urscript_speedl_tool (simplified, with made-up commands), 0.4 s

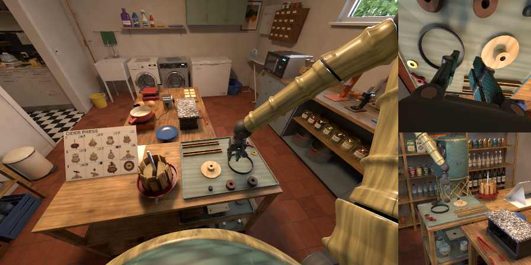R 197 601 502, -1 99 15, -100 -1 3, 32. Base. Head -8 40. Camera 739, 0 64 77, 100 0 0

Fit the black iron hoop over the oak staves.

speedl(in_tool([-0.074, -0.270, 0.079, 0.00, 0.24, -0.08]), a=5)
rq_move(182)
set_base([0.000, 0.000, 0.000])
set_head([0.00, 0.00])
